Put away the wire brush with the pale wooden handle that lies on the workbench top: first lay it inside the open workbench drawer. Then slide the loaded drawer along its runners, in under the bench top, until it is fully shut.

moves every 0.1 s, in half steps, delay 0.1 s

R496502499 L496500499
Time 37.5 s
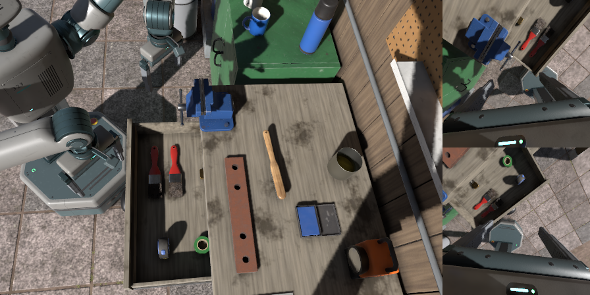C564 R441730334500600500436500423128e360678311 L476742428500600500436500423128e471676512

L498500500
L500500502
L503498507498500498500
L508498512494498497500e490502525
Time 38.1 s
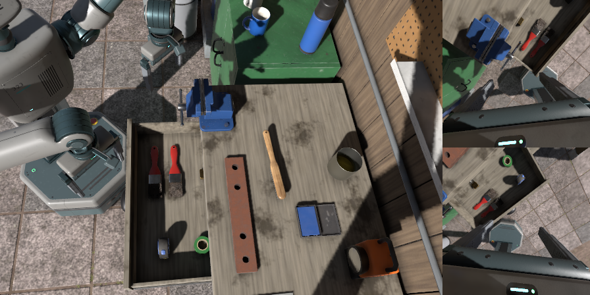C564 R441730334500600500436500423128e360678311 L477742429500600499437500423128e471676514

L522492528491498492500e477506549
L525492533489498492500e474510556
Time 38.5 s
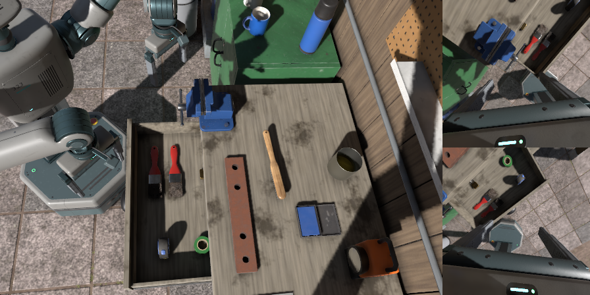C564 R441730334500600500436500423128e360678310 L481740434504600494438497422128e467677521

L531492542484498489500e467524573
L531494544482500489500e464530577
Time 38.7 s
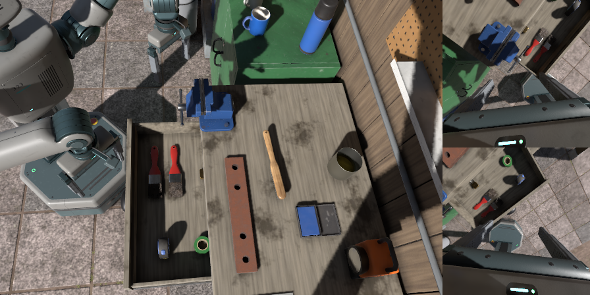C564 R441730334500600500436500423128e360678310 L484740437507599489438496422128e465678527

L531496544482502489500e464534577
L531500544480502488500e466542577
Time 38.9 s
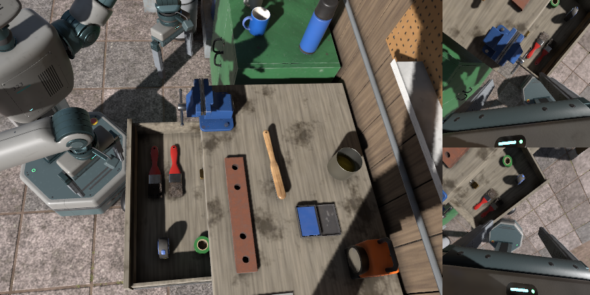C564 R441730334500600500436500423128e360678310 L486739440510598484438494422128e462680533

L529502542480504488500e469548576
L528506537480504488500e471554572
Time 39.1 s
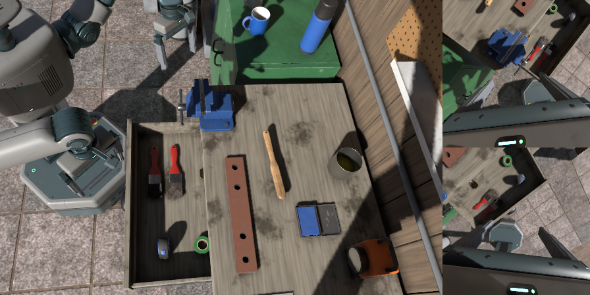C564 R441730334500600500436500423128e360678310 L489739444513597478437491423128e459684540

L525508533480506488500e474558567
L522508526480506488500e479562561
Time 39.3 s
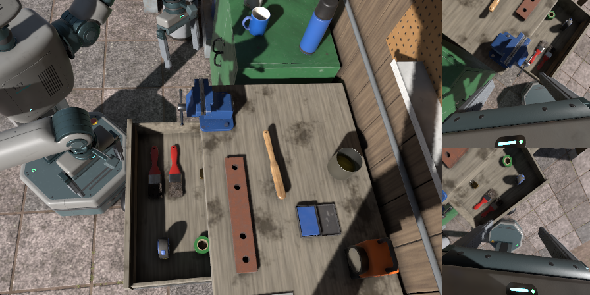C564 R441730334500600500436500423128e360678310 L492739448515595472436488424128e457688546

L519510521480508488500e482564558
L516512515480510488500e485566550
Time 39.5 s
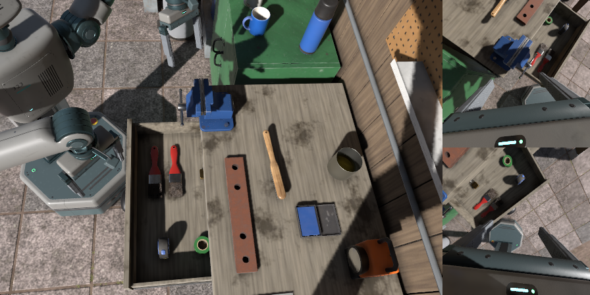C564 R441730334500600500436500423128e360678310 L494740450518592466434485426128e455693551

L515514509482512489500e490566545
L511514504482512489500e496568538
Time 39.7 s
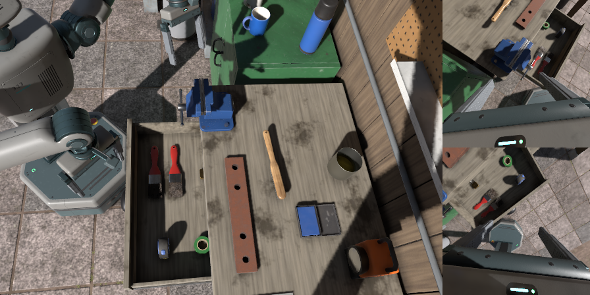C564 R441730334500600500436500423128e360678310 L496741452520589460432483429128e454699556

L511514498484512489500e499562532
L507512493484512489500e500558526
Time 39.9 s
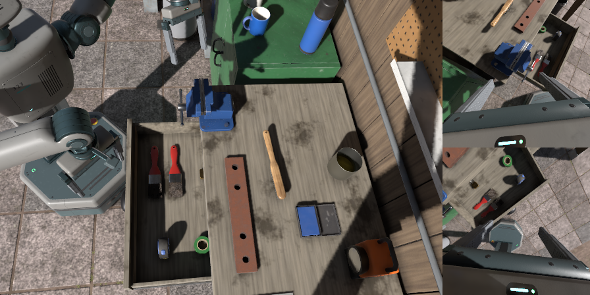C564 R441730334500600500436500423128e360678310 L497742452521586453428481434128e453707561

L506512489486512489500e503552519
L502510486488512490500e506550515
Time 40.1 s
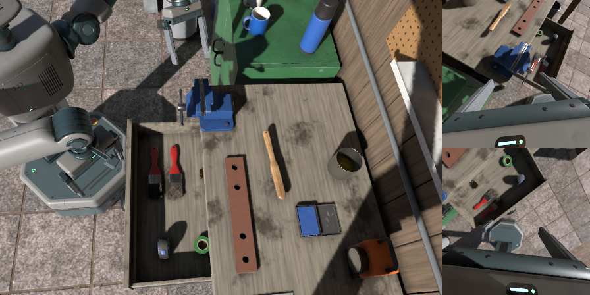C564 R441730334500600500436500423128e360678310 L498743452522583449426480436128e453710562

L500508486489510492500e506544513
L498506486489510492500
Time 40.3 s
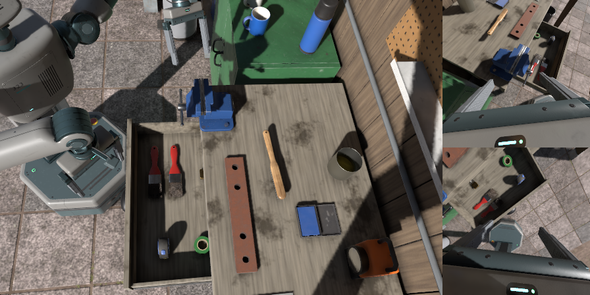C564 R441730334500600500436500423128e360678310 L499744451522580445423480440128e454714563

L498504486491508492500
L498504487493508495500
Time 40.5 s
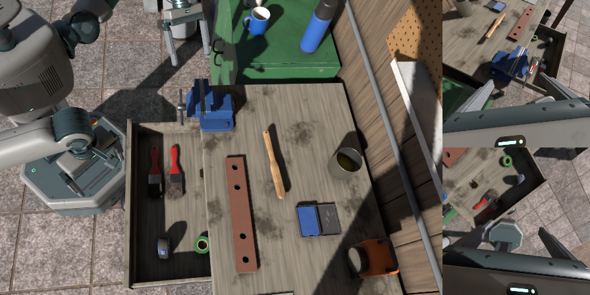C564 R441730334500600500436500423128e360678310 L499744450522578442421480443128e454717564

L498504489
L497502493498504498500
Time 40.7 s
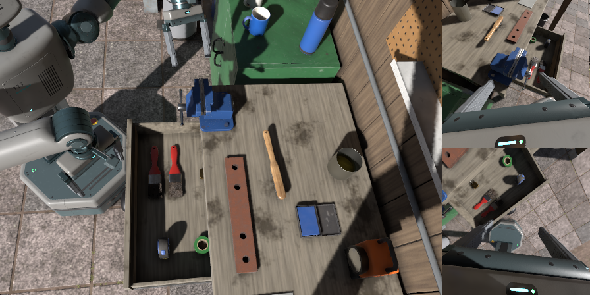C564 R441730334500600500436500423128e360678310 L499745449522576439419480445128e455720564

hold
hold
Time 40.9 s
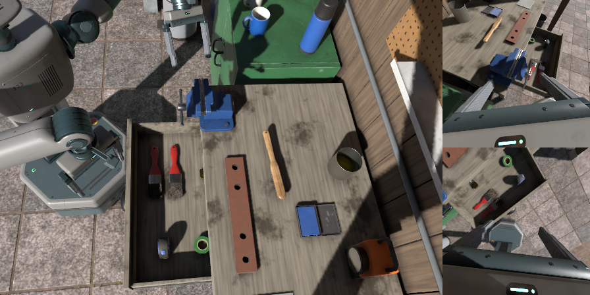C564 R441730334500600500436500423128e360678310 L499745448522576438418480446128e455721564

hold
hold
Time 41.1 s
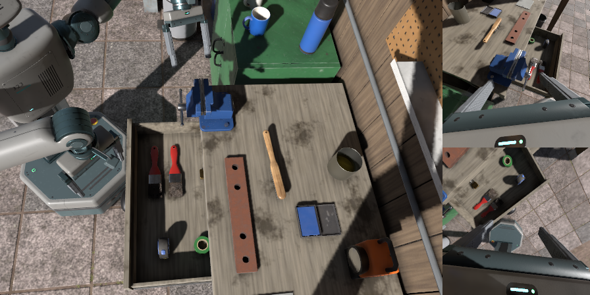C564 R441730334500600500436500423128e360678310 L499745448522576438418480447128e455721564

hold
L496502497
hold
hold
L496500499
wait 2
L508504501498502500460
L524506502496508499460
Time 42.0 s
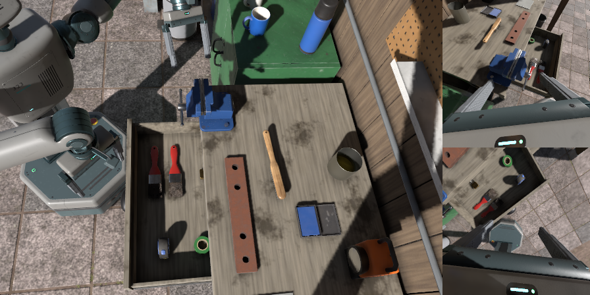C564 R441730334500600500436500423128e360678310 L499745448522576438418480447128e455721564

L552512503492518499460
L575514499488526498466
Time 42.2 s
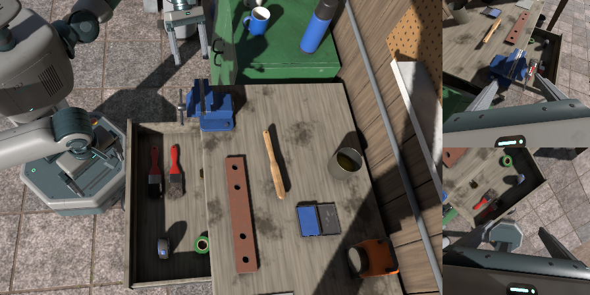C564 R441730334500600500436500423128e360678310 L500745448521575437417480448088e456722564

L591514489486534498500
L592512475486538498500
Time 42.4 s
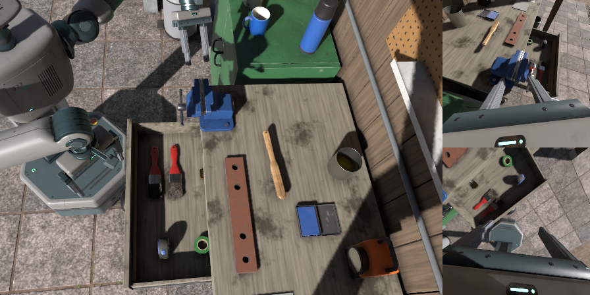C564 R441730334500600500436500423128e360678310 L506746448517573434413479455054e459726563

L572512468496532497500e619638411
L552510466507520497500e617626388
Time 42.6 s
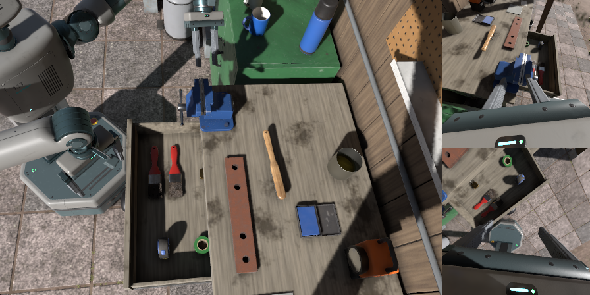C564 R441730334500600500436500423128e360678310 L514747447510570429409477465054e466735559

L536506466517510497500e603590382
L527502460527504495500
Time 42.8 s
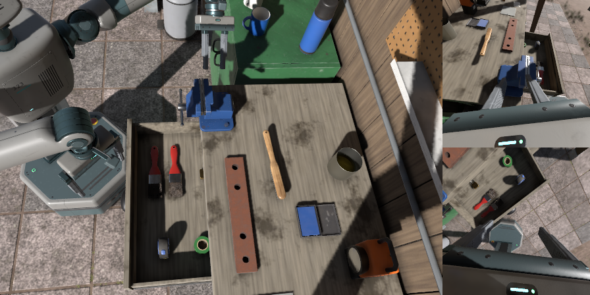C564 R441730334500600500436500423128e360678310 L520748444504570429406478473054e476747551

L523498447536504494500
R496500499 L521494435541504495500
